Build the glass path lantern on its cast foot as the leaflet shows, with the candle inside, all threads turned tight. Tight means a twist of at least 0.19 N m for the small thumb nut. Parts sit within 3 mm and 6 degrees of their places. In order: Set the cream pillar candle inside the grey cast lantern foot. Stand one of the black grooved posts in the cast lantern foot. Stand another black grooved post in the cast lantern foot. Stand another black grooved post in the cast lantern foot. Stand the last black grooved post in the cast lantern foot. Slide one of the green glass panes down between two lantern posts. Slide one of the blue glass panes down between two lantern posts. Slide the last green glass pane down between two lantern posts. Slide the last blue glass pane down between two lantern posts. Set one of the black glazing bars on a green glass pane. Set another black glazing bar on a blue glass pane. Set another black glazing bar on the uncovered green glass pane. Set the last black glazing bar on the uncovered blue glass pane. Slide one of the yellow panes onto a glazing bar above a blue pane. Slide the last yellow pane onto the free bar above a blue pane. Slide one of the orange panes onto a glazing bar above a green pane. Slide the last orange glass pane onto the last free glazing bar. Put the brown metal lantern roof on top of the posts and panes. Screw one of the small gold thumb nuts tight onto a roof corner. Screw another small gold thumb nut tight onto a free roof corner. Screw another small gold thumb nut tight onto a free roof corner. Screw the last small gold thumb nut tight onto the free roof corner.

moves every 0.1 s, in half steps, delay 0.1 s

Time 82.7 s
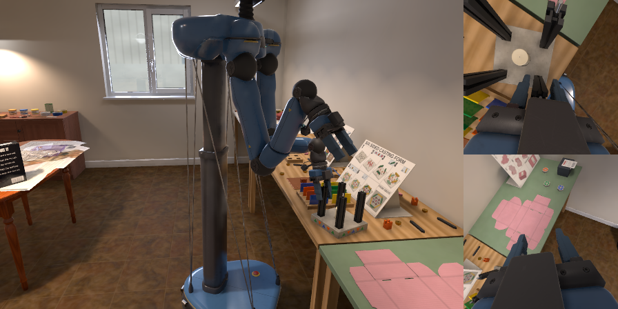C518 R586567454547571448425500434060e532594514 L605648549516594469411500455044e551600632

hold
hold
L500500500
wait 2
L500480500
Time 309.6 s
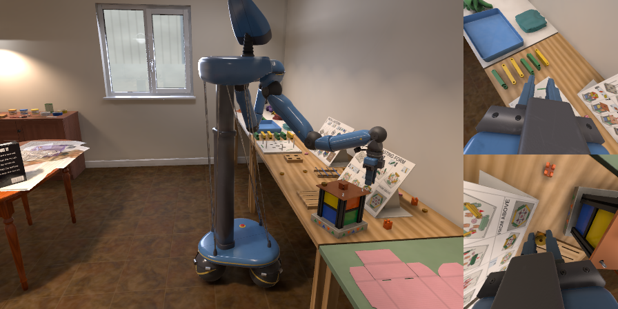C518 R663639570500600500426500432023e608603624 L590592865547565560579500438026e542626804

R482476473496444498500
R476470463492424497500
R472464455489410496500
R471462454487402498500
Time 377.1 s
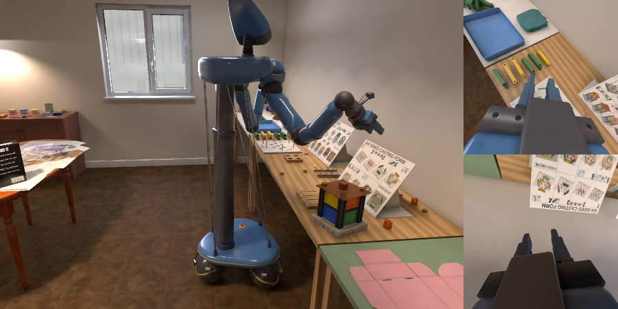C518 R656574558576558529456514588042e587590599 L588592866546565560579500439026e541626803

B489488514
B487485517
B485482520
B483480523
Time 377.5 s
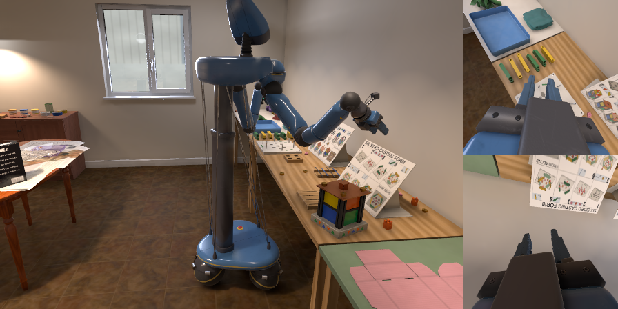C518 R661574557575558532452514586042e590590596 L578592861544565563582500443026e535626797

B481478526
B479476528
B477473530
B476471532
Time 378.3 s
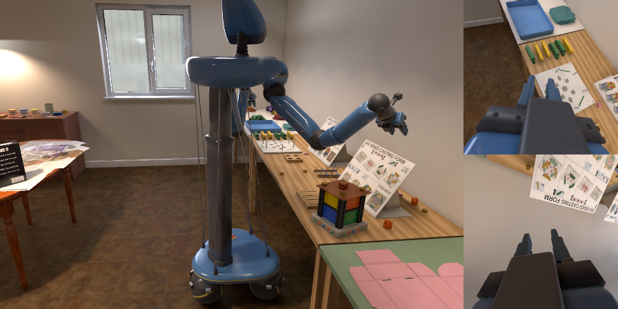C518 R680574557567558546436514575042e603590581 L541592839531565570592500460026e511626769

B470464541
B470463542
B469462542
B469462542
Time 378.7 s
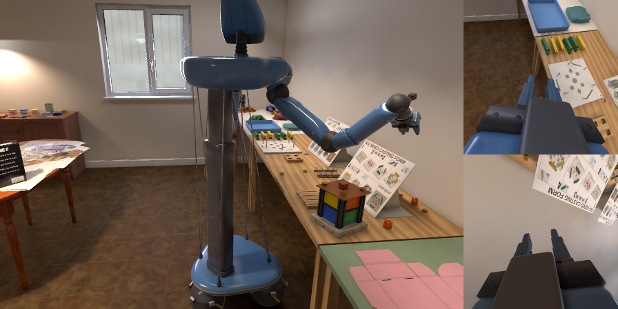C518 R693574558560558554427514566042e614590573 L519592820522565573596500472026e498626748

B469462543
B469462544
B469462543
B469463542
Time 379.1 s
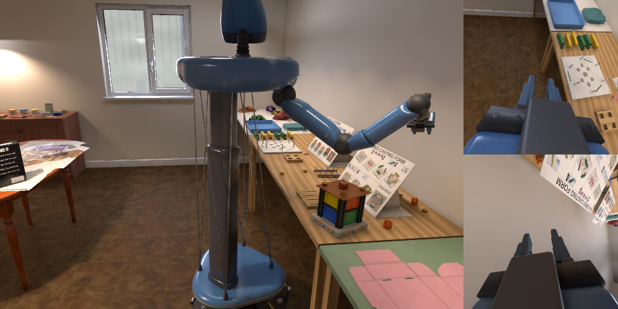C518 R707574562553558562418514556042e626590565 L499592798511565575599500485026e488626723

B469464541
B470464540
B472465539
B473467538
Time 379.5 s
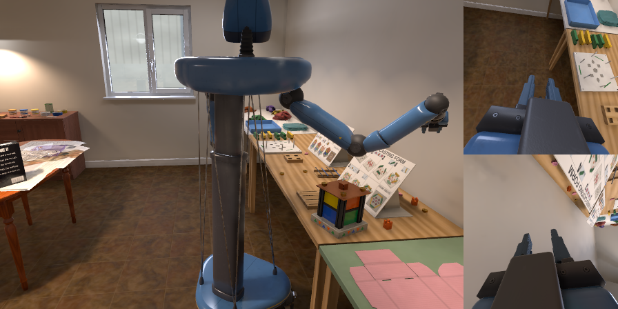C518 R719574567544558568412514545042e638590560 L483592774502565576600500498026e482626699

B474469536
B475470534
B476472532
B477474530
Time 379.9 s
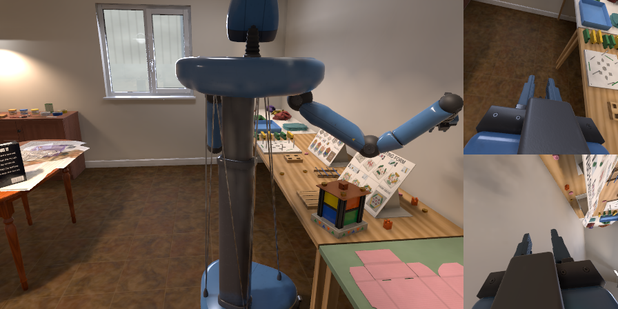C518 R729574573536558573407514535042e650590557 L471592753493565576600500509026e478626677

B479476528
B482478525
B484481522
B486483519
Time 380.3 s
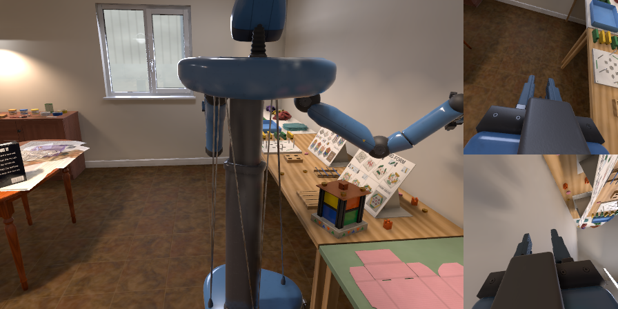C518 R736574577530558576405514527042e659590555 L464592735487565575599500517026e478626660

B488486516
B490489513
B492491510
B494494507
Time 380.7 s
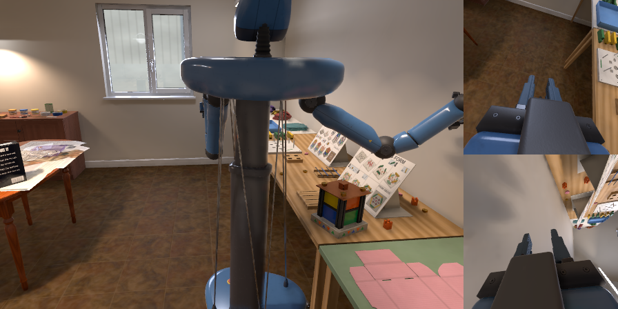C518 R740574581526558577404514523042e664590555 L461592725483565574598500522026e478626649

B497497504
hold
hold
hold
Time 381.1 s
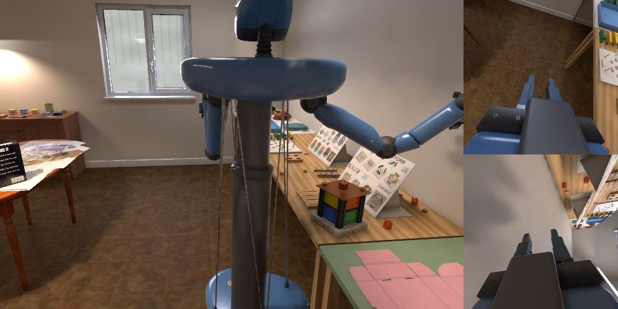C518 R741574581526558577403514522042e666590554 L460592723483565574597500523026e478626647

hold
hold
hold
R500508500e500508500 L500506500e500508500
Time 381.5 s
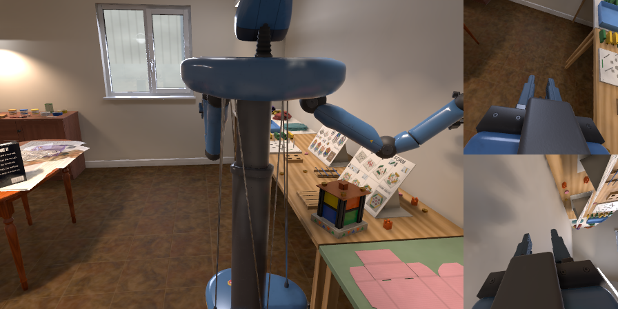C518 R741574582526558577403514522042e666590554 L460592723483565574597500523026e478626647

R500520500e500522500 L500522500e500522500
R500534502e500536500 L500538500e500536500
R500546500e498544500 L500546500e501544494
R500552500e496548501 L500550500e502546488
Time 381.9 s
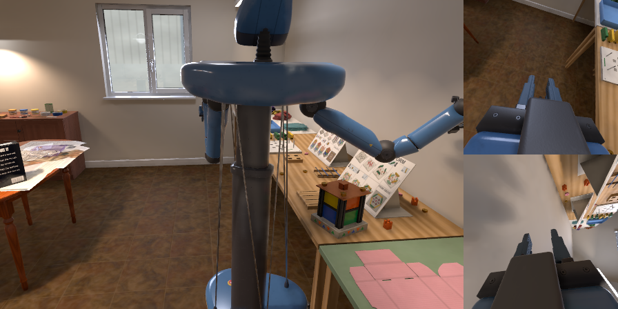C518 R741579582526558577403514522042e666595554 L460597723483565574597500523026e478631646

R500546498e498544500 L500544500e501542494
R500540500e500540500 L500540500e500540500
R498538500e500540500 L498540500e500540500
R498536500e500538500 L498538500e500538502
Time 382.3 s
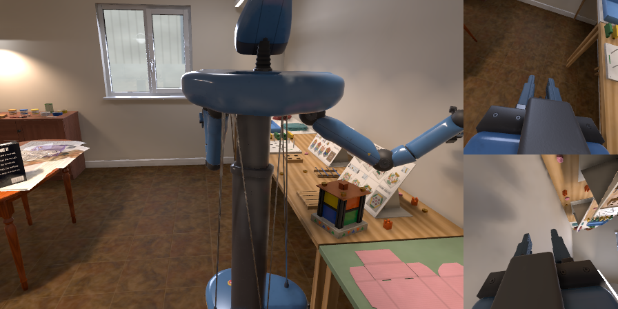C518 R741591581526558577403514522042e665605555 L460608723483565574597500523026e478641645

R500534500e502536500 L500536500e499538504
R500532500e502536500 L500532500e498536508
R500522500e504528499 L500522500e497528514
R500508500
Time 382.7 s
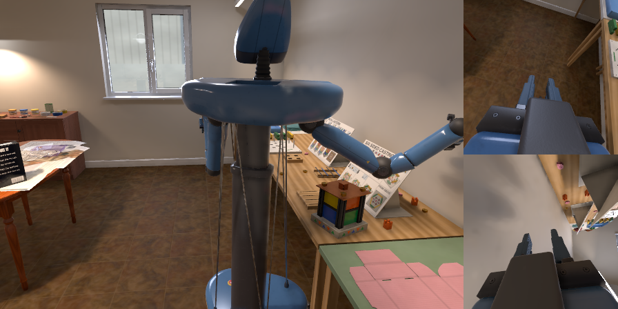C518 R741599582526558577403514522042e665613554 L460616723483565574597500523026e478649645

hold
hold
hold
hold
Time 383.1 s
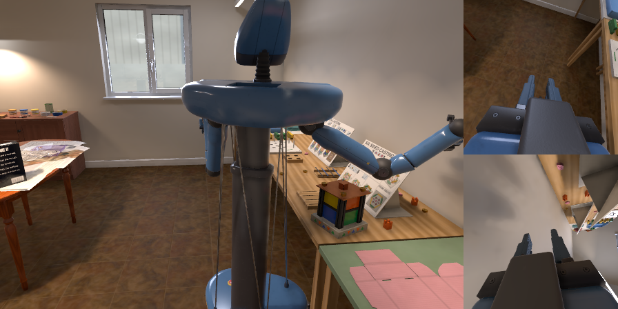C518 R741599582526558577403514522042e666615554 L460617723483565574597500523026e478651647

R501516494
R501532486498500502500
R499544482495500503500
R499546482495500503500
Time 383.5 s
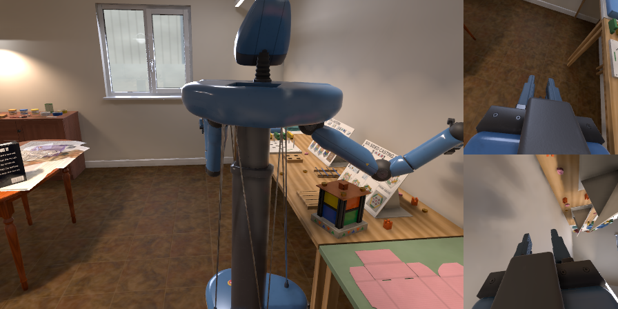C518 R741604580525559576403514521042e665616554 L460617723483565574597500523026e478651647

R503546486497500504500
R506548491497498504500
R509568494497496506500
R513592494497496507500
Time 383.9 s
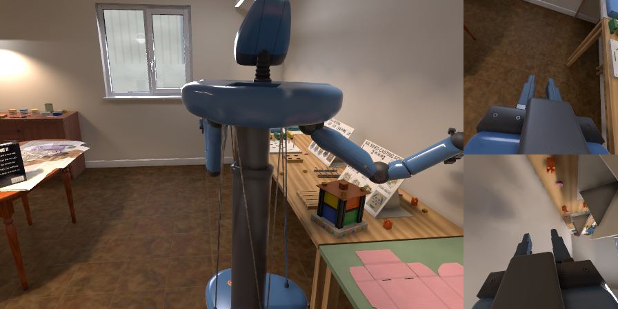C518 R742615577523562575403511520042e663619554 L460617723483565574597500523026e478651647

R509610496497494507500
R503618496495492507500
R494622499494490509500
R485620501494490509500
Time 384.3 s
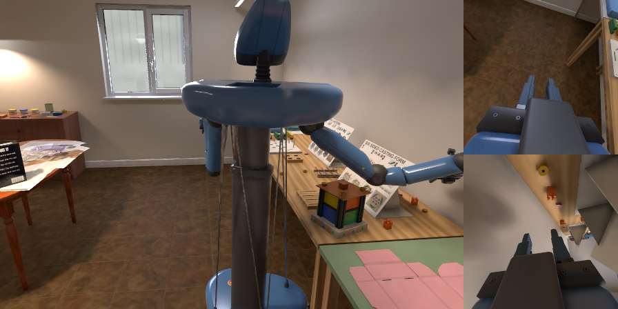C518 R743640576514565574401506514042e661622555 L460617723483565574597500523026e478651647

R481608503495492507500
R481590503497492506500
R487564502497496504500
R496538499
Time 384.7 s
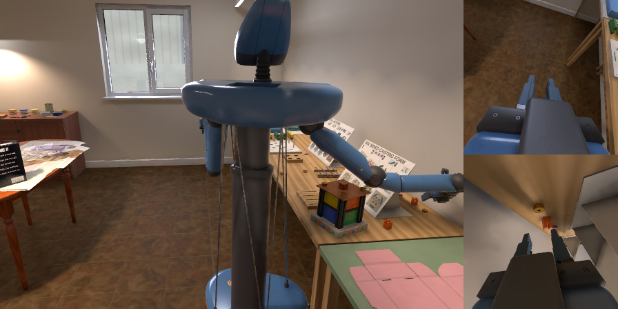C518 R739663577505568573400500507042e660624556 L460617723483565574597500523026e478651647

R500518498
hold
R500498500500500500500
hold
hold
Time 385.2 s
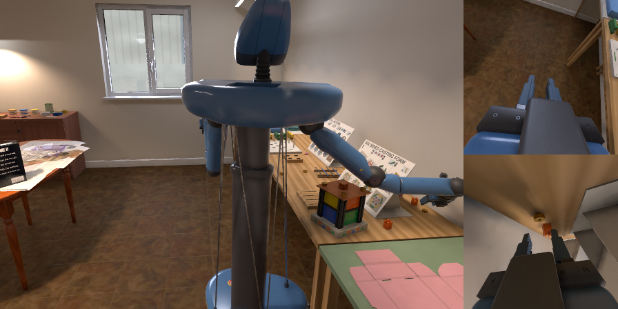C518 R739666577505568573400500507042e659625557 L460617723483565574597500523026e478651647

R499508506504500499500
R496518509508498500500
R497532507508498500500
R499540504
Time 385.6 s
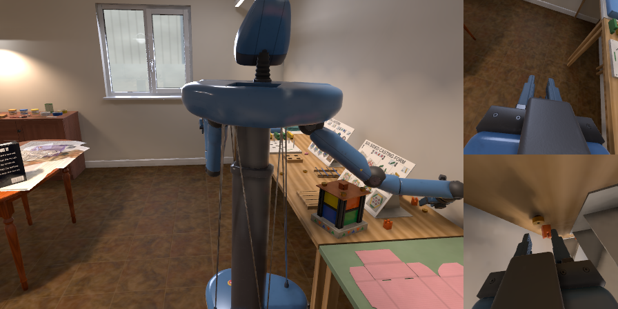C518 R739669578505565576400500506042e659625557 L460617723483565574597500523026e478651647

R500536502
R500522500500500500471
R500510500
R500504498
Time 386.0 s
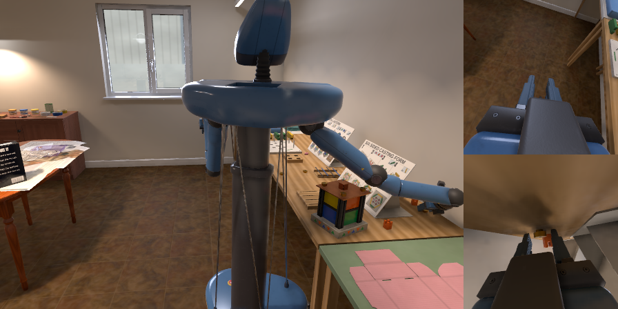C518 R739676578505564577400500506042e660623556 L460617723483565574597500523026e478651647

hold
hold
hold
hold
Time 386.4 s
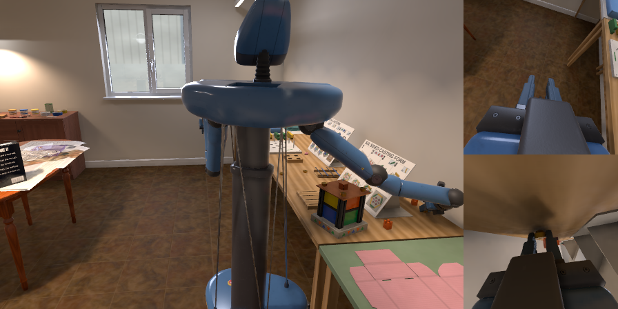C518 R739676578505564577400500506023e661623556 L460617723483565574597500523026e478651647

hold
R502482500
R504462501500502500500
R512432500502504498500
R520406500503506496500
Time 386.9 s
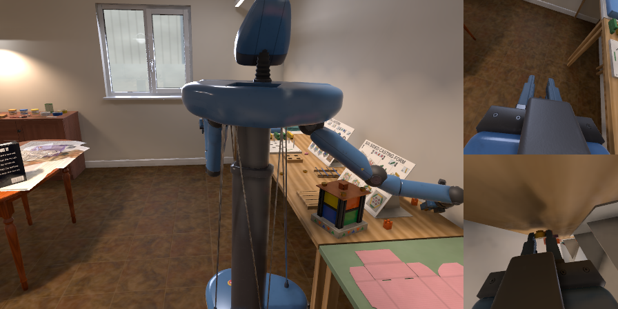C518 R739672578506564576400500507023e660624556 L460617723483565574597500523026e478651647

R520388502503506494500
R513380507503504494500
R508380512501504496500
R501382518501504496500
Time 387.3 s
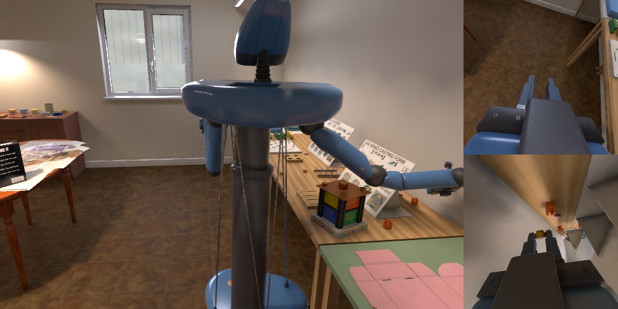C518 R743649579511563577401504511023e661623556 L460617723483565574597500523026e478651647

R495386528499502494500
R491390535497502493500
R491398547495502493500
R492406562495502493500
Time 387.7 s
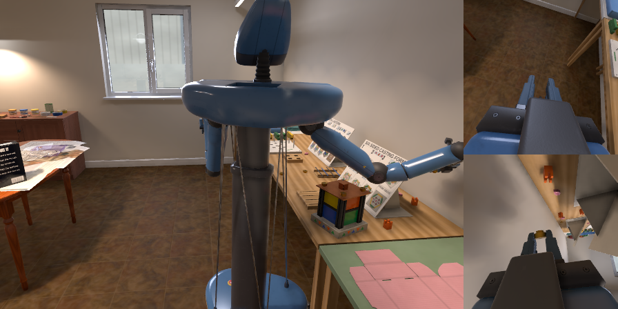C518 R743623584516564576401508514023e663620558 L460617723483565574597500523026e478651647

R494418576495502495500
R493426588495502495500
R487436597497504493500
R478444604499504494500
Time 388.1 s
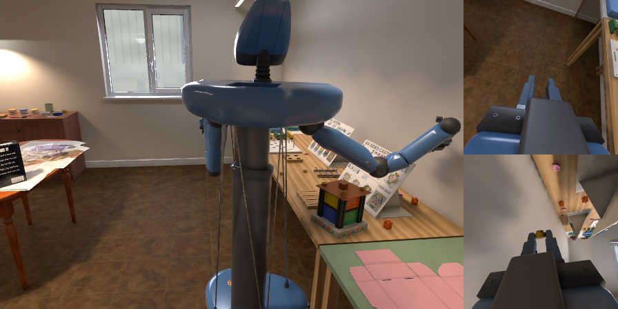C518 R741606598520566573402513515023e668616567 L460617723483565574597500523026e478651647

R469452606498504498500
R461460607500504500500
R449472604504504501500
R442486603506504503500
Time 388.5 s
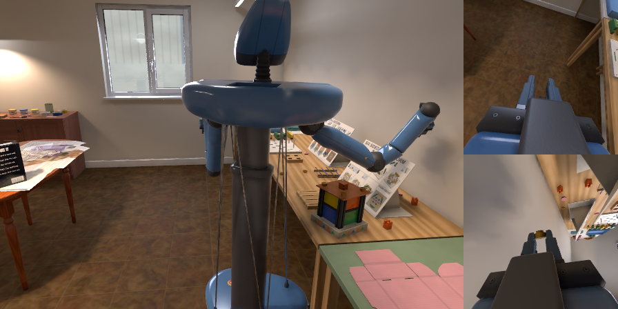C518 R734593625525566571403516519023e669615581 L460617723483565574597500523026e478651647

R434496599505504505500
R427508594504506509500
R420516589506506511500
R417522582506504511500
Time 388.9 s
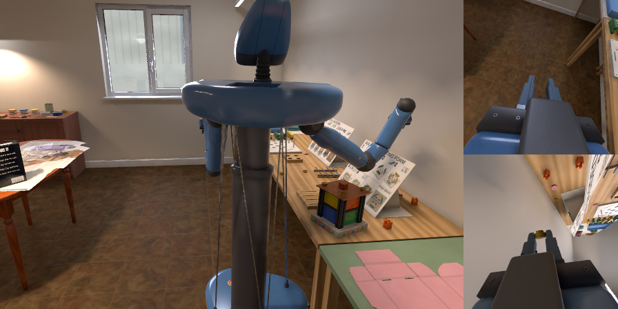C518 R722592644525565572403513523023e663621595 L460617723483565574597500523026e478651647

R422524568504504511500
R433524552504504511500
R450518535502502509500
R470512519501500506500
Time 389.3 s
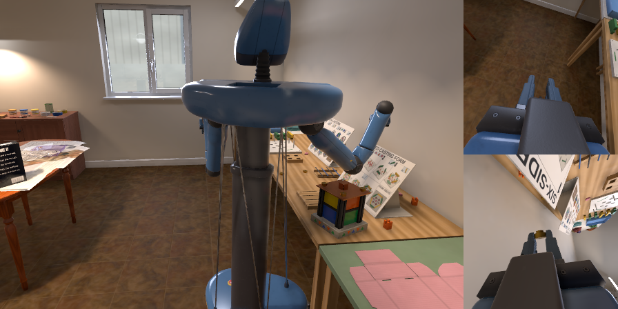C518 R703598663523564573404503528023e653629604 L460617723483565574597500523026e478651647

R486506508
hold
hold
hold
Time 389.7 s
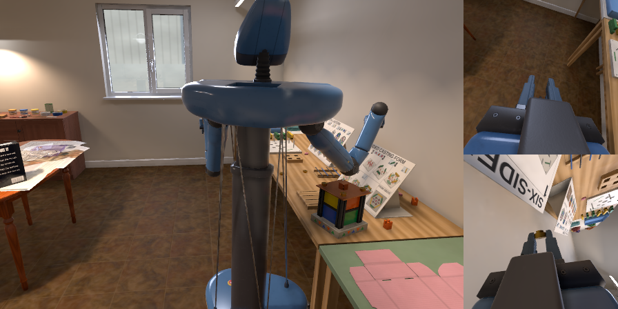C518 R699599666521565573404500528023e651631606 L460617723483565574597500523026e478651647

hold
B500502500
B499506499
B498512497
B496518496
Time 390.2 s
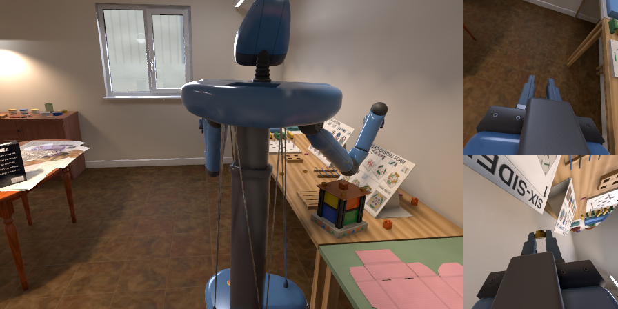C518 R698600665521565573404500528023e650631606 L459617724483565574597500523026e477651647

B494524495
B493529493
B493535492
B492540491
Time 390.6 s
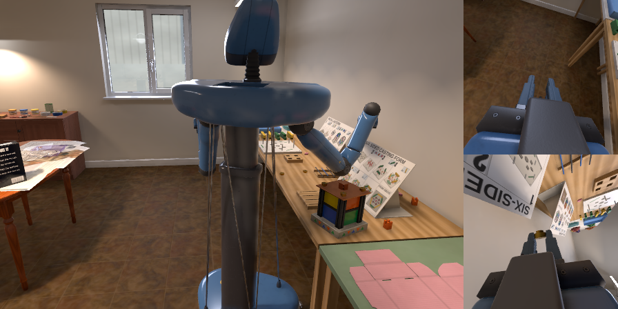C518 R688599663523565573404500530023e640631604 L450617726484565575598500521026e468651648

B491544490
B490547489
B489550489
B489553488
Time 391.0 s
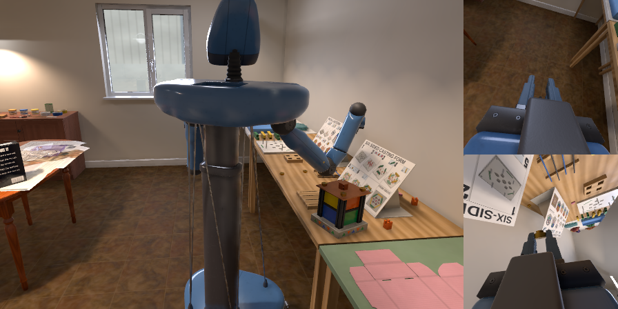C518 R670599660525565572405500533023e621631603 L434617730486565575598500518026e451651652

B489556487
B488558487
R498498502 B488558487
B488559487
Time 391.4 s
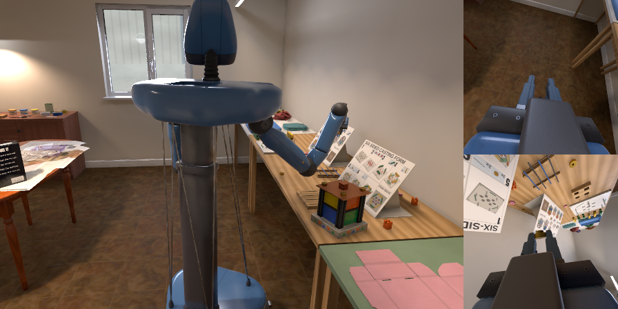C518 R647599657528565571407500536023e597631602 L415617737489565575599500514026e428651658

B488559487
B488557487
B488555487
B489553488
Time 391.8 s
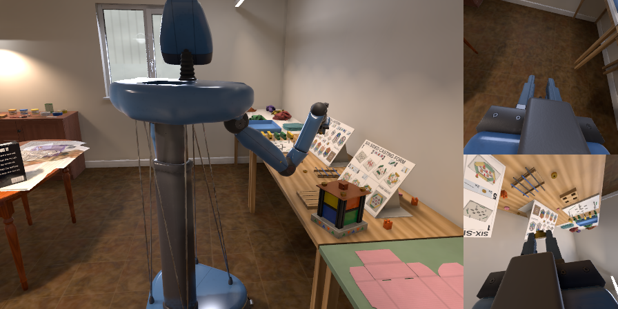C518 R624599655531565570408500540023e571631602 L395617744493565576600500510026e405651665

B490550489
B490547490
B491543490
B492539491
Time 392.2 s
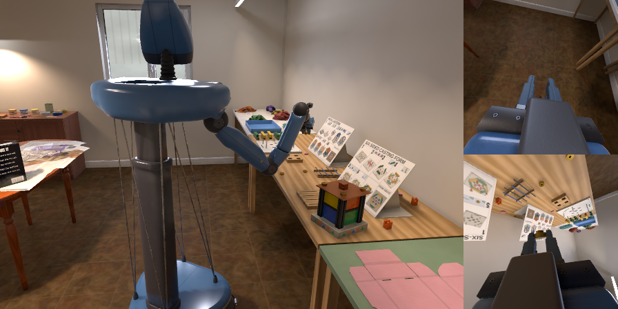C518 R604599654533565569410500543023e549631603 L378617751495565576600500506026e385651671

B493534492
B493529494
B495523495
B496517496
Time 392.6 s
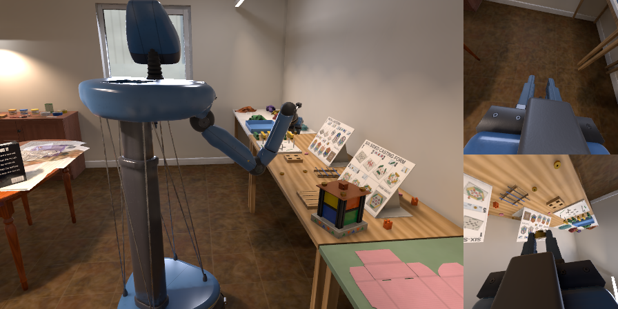C518 R591599654535565568411500545023e534631604 L367617756497565576600500504026e372651676

B498511497
B499505499
hold
hold
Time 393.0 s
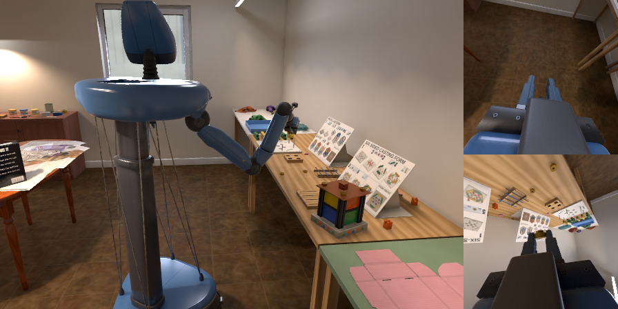C518 R587599654535565568411500546023e529631604 L364617757498565576600500503026e367651678

hold
hold
hold
R502512496
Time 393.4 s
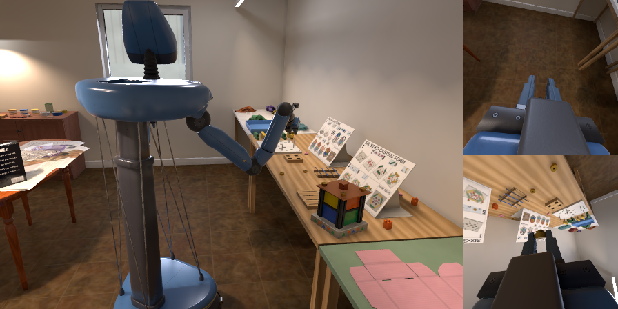C518 R588599653535565568411500546023e529631604 L365617757497565576600500503026e367651678

R506526492
R508532492
R508534498
R510550504502500500500
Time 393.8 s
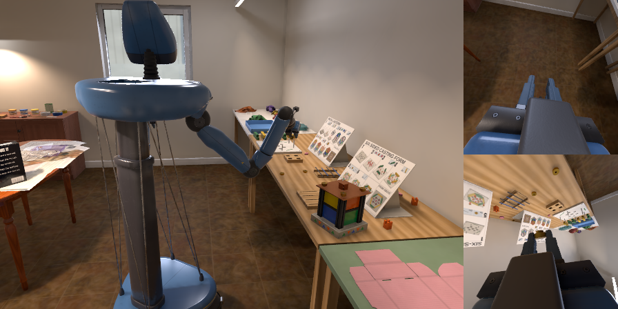C518 R589605652535565568411500546023e526634603 L365617757497565576600500503026e367651678

R512572508
R512594508502498502500
R512606506
R508614500502500500500
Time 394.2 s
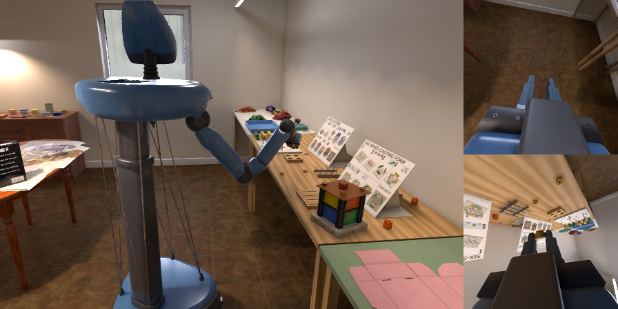C518 R592623654534564569411498545023e518641601 L365617757497565576600500503026e367651678

R500618498
R494620496500502498500
R488620492498502498500
R484612490
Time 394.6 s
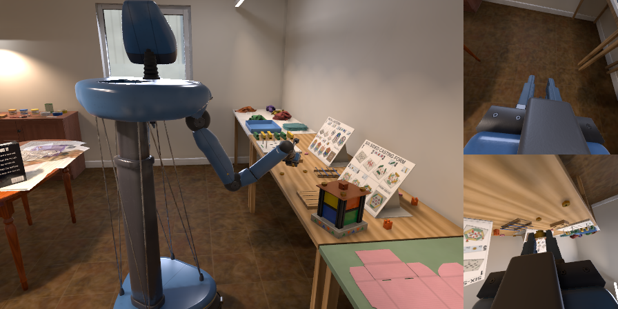C518 R592650654534563569411499545023e505650598 L365617757497565576600500503026e367651678

R484596488496502500500
R488566492
R494540498
R498518500
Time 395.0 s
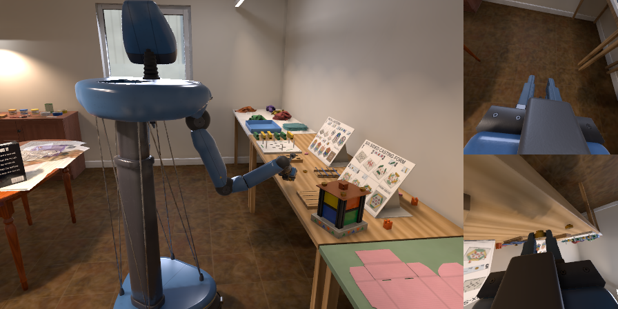C518 R589668652535565568411500546023e494655595 L365617757497565576600500503026e367651678

hold
hold
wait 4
R502498498
hold
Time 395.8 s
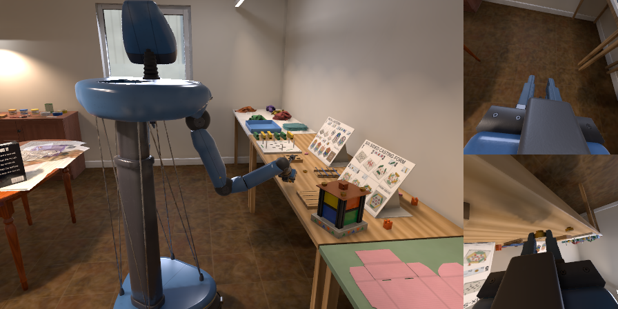C518 R589670652535565568411500546023e493655595 L365617757497565576600500503026e367651678

hold
hold
R500516500
R500532500
R500530500
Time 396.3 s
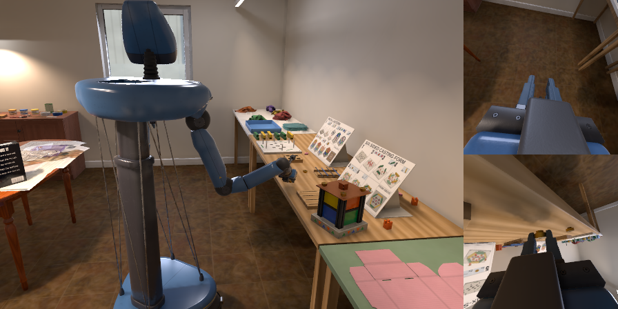C518 R589671652535565568411500546023e493655595 L365617757497565576600500503026e367651678

R500522500500500498500
R500512500
hold
hold
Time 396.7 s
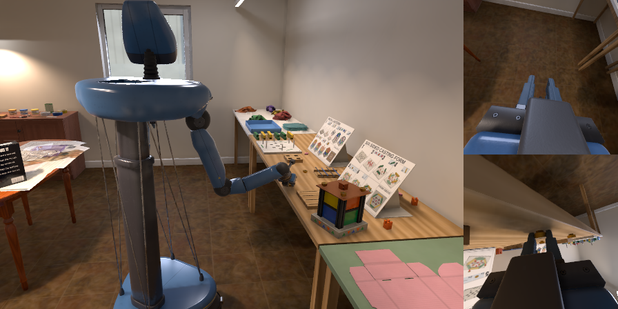C518 R589676652536564568411500546023e492655595 L365617757497565576600500503026e367651678

hold
hold
R500502500
hold
hold
R500502500500500500512
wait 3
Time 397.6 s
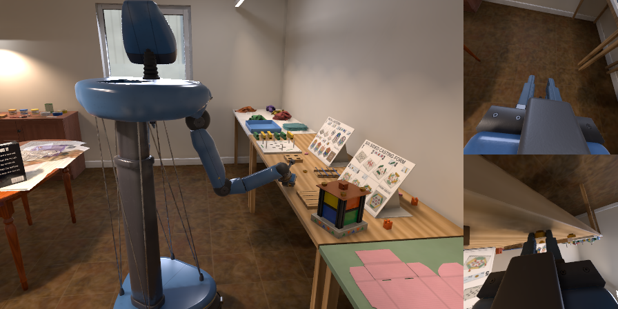C518 R589676652536564568411501546028e492655594 L365617757497565576600500503026e367651678

hold
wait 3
R498486500
R498466502
R502438502498498500500
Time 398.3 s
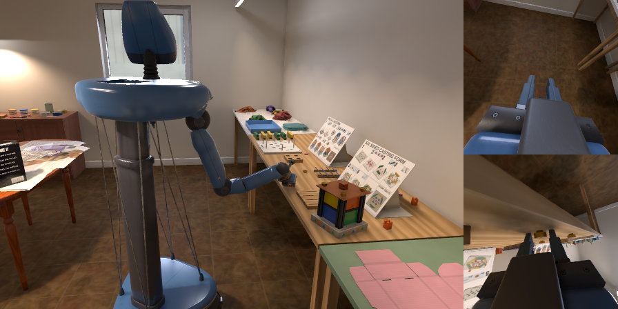C518 R589675652536564568411500546035e492655594 L365617757497565576600500503026e367651678

R504416502496496498500
R504410502486486488500
R502424502474472478508
R502464502462456470500
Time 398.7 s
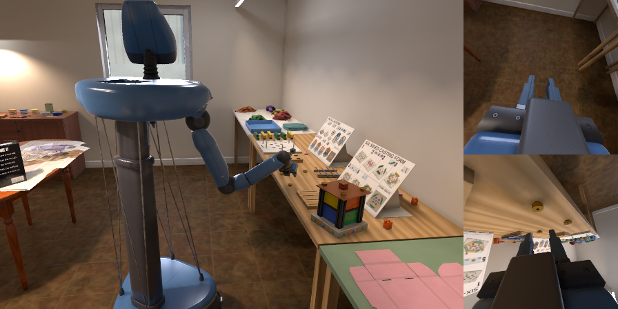C518 R589659652535567566409507541035e498653596 L365617757497565576600500503026e367651678

R504504502452444462500
R506524502446432458500
R504524500442422458500
R502520498442416462500
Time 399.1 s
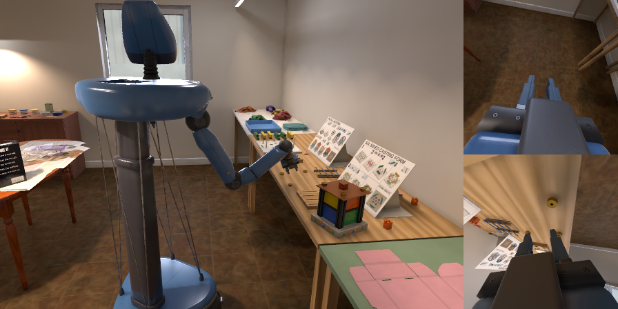C518 R590657652530579554408539494043e506649601 L365617757497565576600500503026e367651678

R502518496444414466500
R500514496446412472500
R498508496446410478500
R496502494448410482500
